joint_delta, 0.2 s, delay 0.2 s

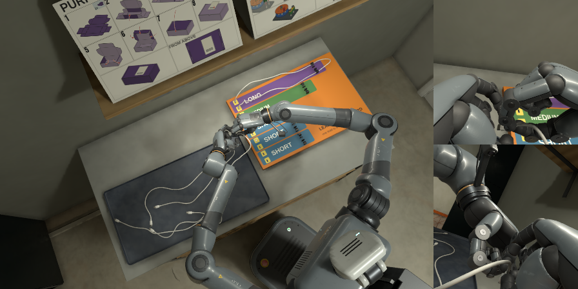R joints 26 77 -30 107 137 -25 -48, 598 -196 165, 27 58 -76, 62 50 60, 0, tips 16 36 108, 24 52 110, 6 45 63, -14 43 56. L joints 83 32 -87 88 79 -23 82, 595 -194 155, -33 -68 -65, -94 30 16, 9, tips 17 -28 107, 25 -64 109, 6 -43 73, -13 -41 65. Torso joints 647. Base. Camera 325 154 1508, 22 -19 -96, -78 -62 -5

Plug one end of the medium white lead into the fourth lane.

R482510519482503467489500t503508496i500491495m500500500r500500500 L506527515509551486451501t500500500i500500500m500500502r500500502 B500500500
